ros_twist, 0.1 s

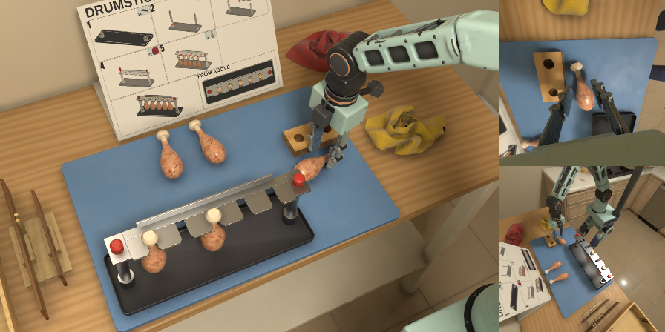R 499 86 71, 0 0 -100, -97 -24 0, 44. Base. Camera -55 579 1037, 49 -28 -82, -42 -91 6

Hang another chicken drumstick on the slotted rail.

twist: {linear: {x: 0.000, y: 0.002, z: -0.061}, angular: {x: 0.00, y: 0.00, z: 0.00}}
gripper: {position: 0.044}
cmd_vel: {linear: {x: 0.000, y: 0.000}, angular: {z: 0.00}}
